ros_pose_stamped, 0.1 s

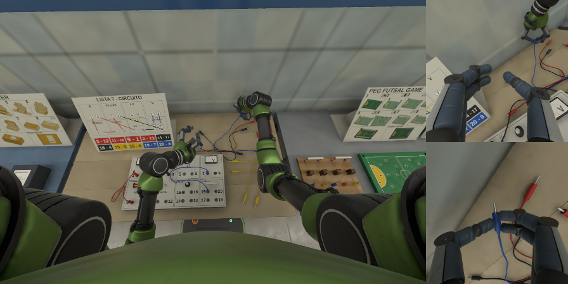R 687 -170 50, 17 -4 -98, -71 -70 -9, 6, tips 0 -11 128, 12 11 130, -12 12 130. L 461 84 219, 92 -21 -32, -36 -78 -51, 20, tips 0 19 146, 12 -18 147, -12 -18 147. Base. Head 0 62. Camera 96 0 825, 47 0 -88, 0 -100 0
right_pose: {position: {x: 0.6869, y: -0.1704, z: 0.0501}, orientation: {x: -0.919, y: 0.385, z: -0.086, w: 0.015}}
right_gripper: {position: 0.0057}
right_thumb: {thumb_x: 0.0000, thumb_y: -0.0114, thumb_z: 0.1281}
right_index: {index_x: 0.0115, index_y: 0.0106, index_z: 0.1300}
right_middle: {middle_x: -0.0115, middle_y: 0.0121, middle_z: 0.1299}
left_pose: {position: {x: 0.4610, y: 0.0843, z: 0.2194}, orientation: {x: -0.749, y: 0.317, z: -0.573, w: 0.100}}
left_gripper: {position: 0.0199}
left_thumb: {thumb_x: 0.0000, thumb_y: 0.0193, thumb_z: 0.1458}
left_index: {index_x: 0.0115, index_y: -0.0177, index_z: 0.1468}
left_middle: {middle_x: -0.0115, middle_y: -0.0176, middle_z: 0.1467}
base: {forward: 0.0000, left: 0.0000, turn_left: 0.000}
head: {pan: 0.000, tilt: 1.082}

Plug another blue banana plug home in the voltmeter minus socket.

right_pose: {position: {x: 0.6650, y: -0.1582, z: 0.0697}, orientation: {x: -0.914, y: 0.384, z: -0.062, w: 0.114}}
right_gripper: {position: 0.0000}
right_thumb: {thumb_x: 0.0000, thumb_y: -0.0069, thumb_z: 0.1255}
right_index: {index_x: 0.0115, index_y: 0.0067, index_z: 0.1278}
right_middle: {middle_x: -0.0115, middle_y: 0.0091, middle_z: 0.1283}
left_pose: {position: {x: 0.4640, y: 0.0655, z: 0.2190}, orientation: {x: -0.713, y: 0.387, z: -0.561, w: 0.164}}
left_gripper: {position: 0.0232}
left_thumb: {thumb_x: 0.0000, thumb_y: 0.0210, thumb_z: 0.1457}
left_index: {index_x: 0.0115, index_y: -0.0194, index_z: 0.1468}
left_middle: {middle_x: -0.0115, middle_y: -0.0193, middle_z: 0.1467}
